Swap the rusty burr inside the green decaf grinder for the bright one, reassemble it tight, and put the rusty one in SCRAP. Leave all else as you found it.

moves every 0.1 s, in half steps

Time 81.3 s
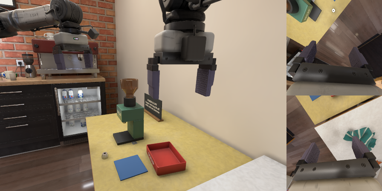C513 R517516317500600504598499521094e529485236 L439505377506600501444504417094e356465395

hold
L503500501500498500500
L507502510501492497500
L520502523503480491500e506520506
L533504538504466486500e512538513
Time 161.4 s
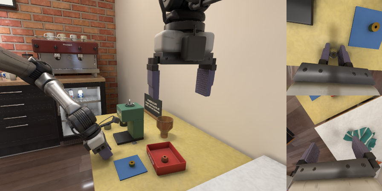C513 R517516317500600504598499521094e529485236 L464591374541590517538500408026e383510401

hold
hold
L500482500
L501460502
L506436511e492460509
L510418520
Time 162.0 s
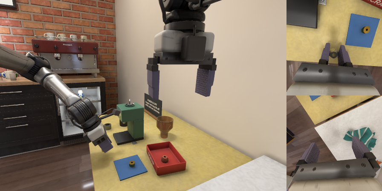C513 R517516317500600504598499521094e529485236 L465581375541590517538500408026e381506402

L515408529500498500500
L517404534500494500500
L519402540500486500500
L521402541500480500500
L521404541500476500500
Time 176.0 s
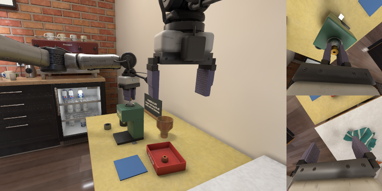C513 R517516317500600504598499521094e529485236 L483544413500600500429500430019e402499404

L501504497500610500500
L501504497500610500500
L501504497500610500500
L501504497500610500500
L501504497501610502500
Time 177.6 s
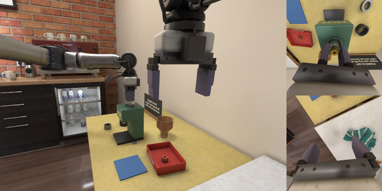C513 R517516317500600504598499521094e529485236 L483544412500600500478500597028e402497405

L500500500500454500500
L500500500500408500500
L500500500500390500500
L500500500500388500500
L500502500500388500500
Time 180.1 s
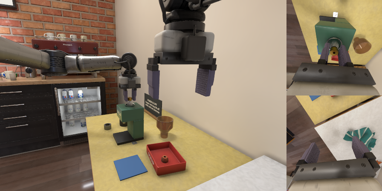C513 R517516317500600504598499521094e529485236 L483544412500600500590500544028e402502404

L500500500500388500500
L500500500502388499500
L500500500502396499500
L501500497499436498500
hold
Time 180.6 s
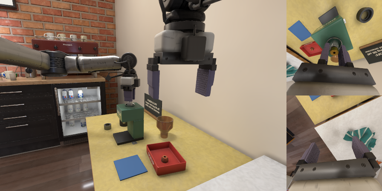C513 R517516317500600504598499521094e529485236 L483544412500600500521500598028e402503404

L500500500500496500500
L499500503500500500472
hold
L500500500
hold
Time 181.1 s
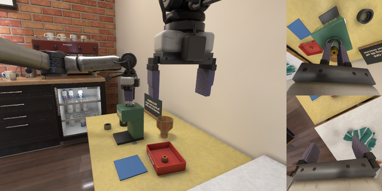C513 R517516317500600504598499521094e529485236 L483544412500600500520500598020e402503404

hold
hold
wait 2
L500500500500546500500
L500500500501592502500
L500500500501610502500
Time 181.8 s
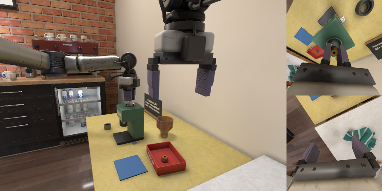C513 R517516317500600504598499521094e529485236 L483544412500600500551500586020e402502404

L500500500500612500500
L500500500500612500500
L500500500500612500500
L500500500500612500500
L500500500501612502500e501488502
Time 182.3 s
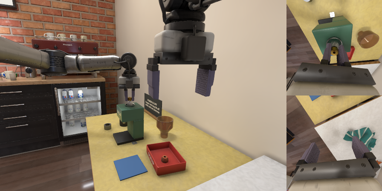C513 R517516317500600504598499521094e529485236 L483544412500600500600500499020e402502404

L500500500501612502500
L500500500500612500500
L500500500500610500500
L502500499500612500500
L502500499501612502500
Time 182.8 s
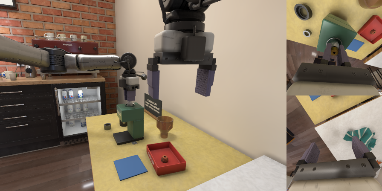C513 R517516317500600504598499521094e529485236 L483544412500600500549500413020e402500404

L502500499501612502500
L502500499500612500500
L502500499500612500500
L502500499500612500500
L502500499500612500500
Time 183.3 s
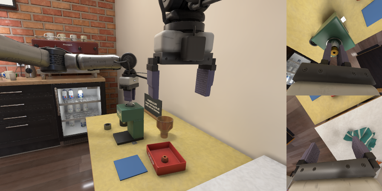C513 R517516317500600504598499521094e529485236 L483544412500600500449500414020e402499404

L502500499500612500500
L502500499500612500500
L502498499501612502500
L502498499501612502500
L502498499500612500500
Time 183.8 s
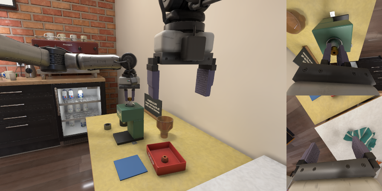C513 R517516317500600504598499521094e529485236 L483544412500600500400500501020e402499404

L502498499500610500500
L500498500500612500500e501490502
L500498500500612500500
L500498500501612502500
L502498499501604502510
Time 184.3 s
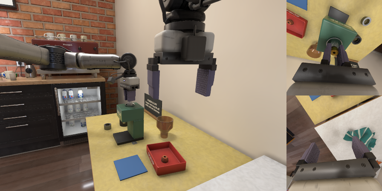C513 R517516317500600504598499521094e529485236 L483544412500600500451500587020e402497405

L502498499500566500509
L500498500500524500500
hold
L500500500
hold
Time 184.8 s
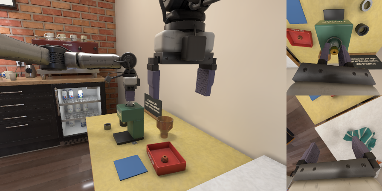C513 R517516317500600504598499521094e529485236 L483544412500600500478500598029e402497405

hold
hold
L500500500500454500500
L500500500500408500500
L500500500500390500500
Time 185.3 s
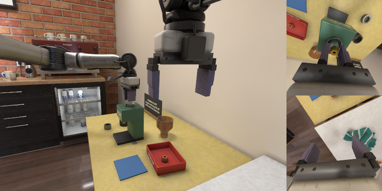C513 R517516317500600504598499521094e529485236 L483544412500600500439500579029e402497404

L500500500500388500500
L500500500500388500500
L500500500499388498500e498498501
L500500500499388498500
L500500500500388500500
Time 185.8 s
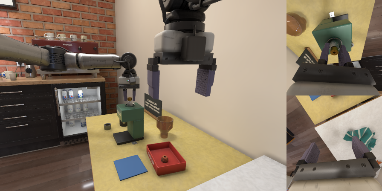C513 R517516317500600504598499521094e529485236 L483544412500600500401500486029e402498404

L500500500500388500500
L500500500500388500500
L500500500500388500500
L500500500500388500500
L500500500502388499500
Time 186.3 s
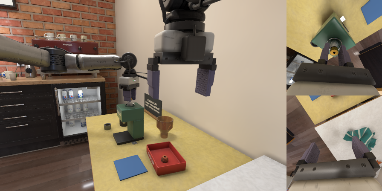C513 R517516317500600504598499521094e529485236 L483544412500600500462500407029e402499404

L500500500502388499500
L500500500499388498500e496494501
L500500500499388498500
L500498500500388500500
L500500500500390500500
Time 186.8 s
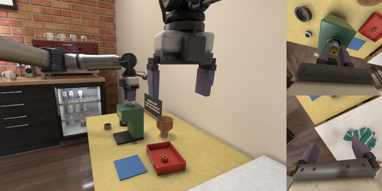C513 R517516317500600504598499521094e529485236 L483544412500600500561500421029e402499404

L500500500500390500500
L500500500500388500500
L500500500500388500500
L500500500500388500500
L500500500500388500500
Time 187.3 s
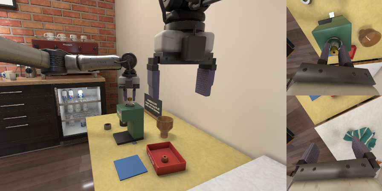C513 R517516317500600504598499521094e529485236 L483544412500600500599500514029e402501404

L500500500499388498500
L500500500500388500500
L500500500500388500500
L502502499500388500500
L500500500500398500500e500500500
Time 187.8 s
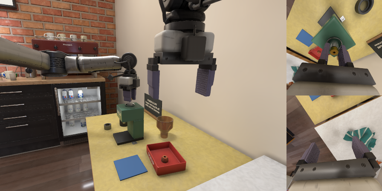C513 R517516317500600504598499521094e529485236 L483544412500600500538500592029e402503404

L500500500500436500500
hold
L500500500500496500500
L499500498500500500472
hold
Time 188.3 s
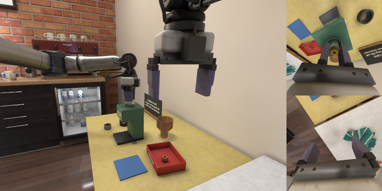C513 R517516317500600504598499521094e529485236 L483544412500600500520500598029e402502404

hold
hold
hold
hold
hold
hold
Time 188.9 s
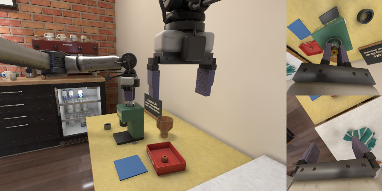C513 R517516317500600504598499521094e529485236 L483544412500600500520500598020e402502404

hold
hold
L500500500500546500500
L500500500500592500500
L500500500500610500500
L500498500500612500500
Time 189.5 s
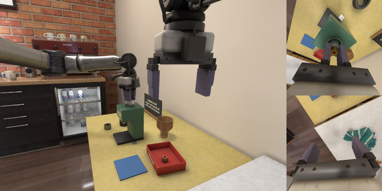C513 R517516317500600504598499521094e529485236 L483544412500600500568500574020e402502404

L500498500500612500500
L500498500500612500500
L500498500501614502500
L500498500501612502500
L500498500500612500500
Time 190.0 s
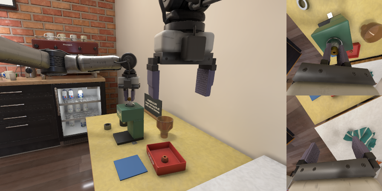C513 R517516317500600504598499521094e529485236 L483544412500600500597500478020e402501404

L500498500500610500500e501490502
L500498500500612500500
L502498499500612500500
L502498499501612502500
L502498499501612502500
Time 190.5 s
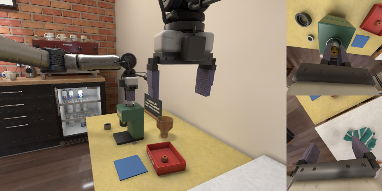C513 R517516317500600504598499521094e529485236 L483544412500600500530500405020e402500404

L502498499500612500500
L502498499500612500500
L502498499500612500500
L502498499500612500500
L502498499500612500500
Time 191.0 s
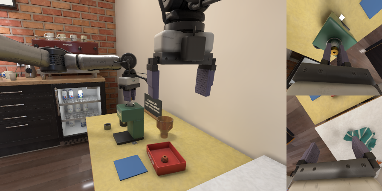C513 R517516317500600504598499521094e529485236 L483544412500600500433500426020e402499404

L502498499500612500500
L502498499500612500500
L502498499501612502500
L502498499501612502500e503492501
L501498497500612500500
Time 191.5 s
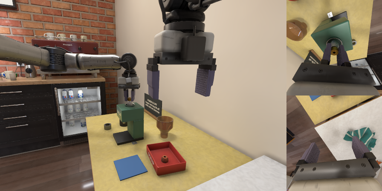C513 R517516317500600504598499521094e529485236 L483544412500600500402500521020e402498404

L499498498500612500500
L499498498500612500500
L499498498501612502500
L499498498501606502510
L500498500501566502508
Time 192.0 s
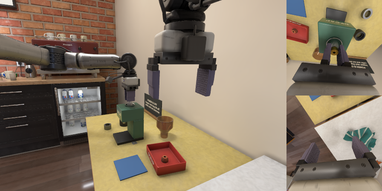C513 R517516317500600504598499521094e529485236 L483544412500600500468500595020e402497405

L500498500500524500500
hold
hold
hold
hold
hold
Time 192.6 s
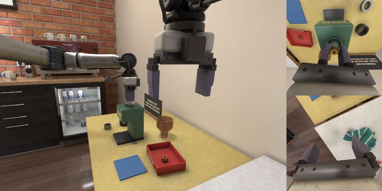C513 R517516317500600504598499521094e529485236 L483544412500600500478500597028e402497405

L500500500500456500500
L500500500500414500500
L500500500500398500500
L500500500500396500500e500498500
L500500500500396500500
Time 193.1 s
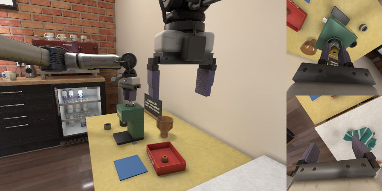C513 R517516317500600504598499521094e529485236 L483544412500600500420500560028e402498404

L500500500499396498500
L500500500499396498500
L500500500500396500500
L500500500500396500500
L500500500500396500500
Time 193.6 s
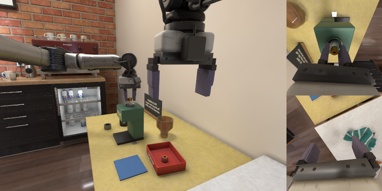C513 R517516317500600504598499521094e529485236 L483544412500600500406500467028e402499404

L500500500500396500500
L500500500500396500500e498496501
L500500500500396500500
L500498500500396500500
L500500500500396500500
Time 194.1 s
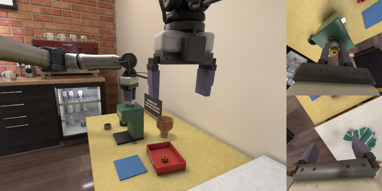C513 R517516317500600504598499521094e529485236 L483544412500600500474499403028e402499404

L500500500502396499500
L500500500502396499500
L500500500499396498500
L500500500499396498500
L500500500500396500500
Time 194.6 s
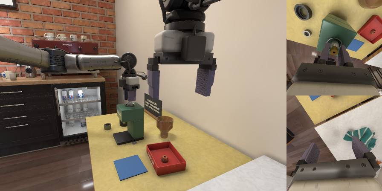C513 R517516317500600504598499521094e529485236 L483544412500600500566500424028e402500404

L499500498500396500500
L500500500500396500500
L500500500500396500500e500498500
L500500500500402500500
L500500500500440500500
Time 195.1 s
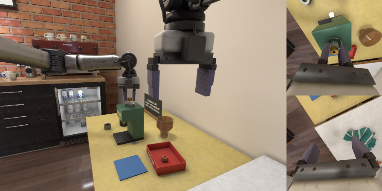C513 R517516317500600504598499521094e529485236 L483544412500600500599500510028e402501404

L500500500500478500500
hold
L500500500500500500472
hold
hold
hold
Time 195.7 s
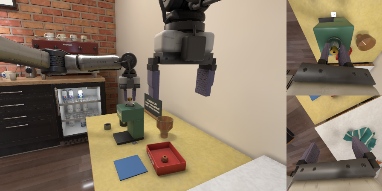C513 R517516317500600504598499521094e529485236 L483544412500600500598500520024e402501404

hold
hold
hold
hold
L500500500500540500500
L500500500500580500500
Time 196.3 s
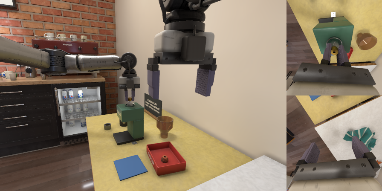C513 R517516317500600504598499521094e529485236 L483544412500600500600500508019e402501404

L500500500500596500500
L500500500500596500500
L500500500500596500500
L502500499500596500500
L502500499500596500500
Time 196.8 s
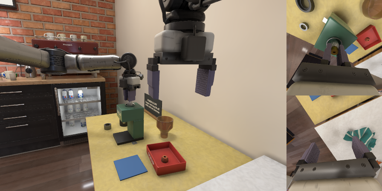C513 R517516317500600504598499521094e529485236 L483544412500600500569500427019e402500404

L502500499500596500500
L502500499500596500500
L502500499500594500500
L502500499500580500500
L500500500500566500500
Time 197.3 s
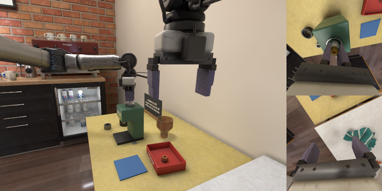C513 R517516317500600504598499521094e529485236 L483544412500600500492500400020e402500404

L499500498500560500500
L500500500500554500500
L500500500500534500500
hold
hold
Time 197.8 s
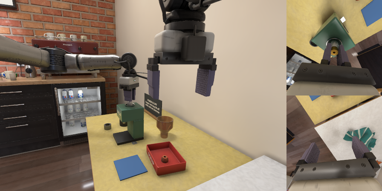C513 R517516317500600504598499521094e529485236 L483544412500600500457500410019e402500404

L500500500500502500516
hold
hold
hold
hold
hold
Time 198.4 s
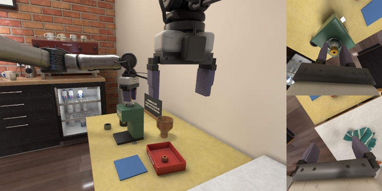C513 R517516317500600504598499521094e529485236 L483544412500600499456500410035e402500404

hold
hold
L498480501500500500521
L496460501500498500500
L488452508499488498500
L476458518498478494500
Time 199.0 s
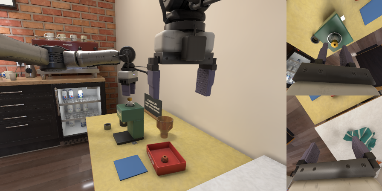C513 R518516317500600504598499521094e529485236 L482536413502600499461500408041e401497405

L465474523497470490500
L458492526496466489500
L457500528496464489500
L458502528499464490500
L458506528499464490500
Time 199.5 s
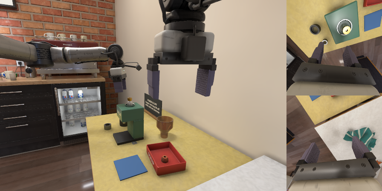C513 R517516317500600504598499521094e529485236 L471534421512599499493500400056e387493405

L458510528498466488500
L461516529500466487500
L462522527503466489500
L465530523503464489500
L469534522503464489500
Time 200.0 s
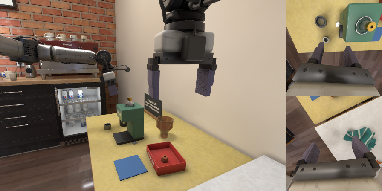C513 R517516317500600504598499521094e529485236 L461540428522597506526500403056e373489403

L475540520503466491500
L478544517503466491500
L483548514505466490500
L485550511505464490500
L488550510507464489500
